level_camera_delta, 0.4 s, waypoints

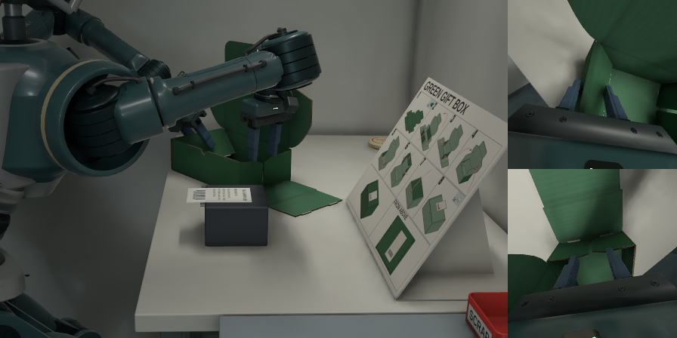R 27 405 1386, -7 100 7, -71 0 -71, 51. L -115 428 1545, 49 81 33, 70 -14 -71, 43. Base. Camera 487, 1 30 95, 100 -2 0

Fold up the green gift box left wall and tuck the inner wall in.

R501510500500500500501 L493516508513500513481 B500500500
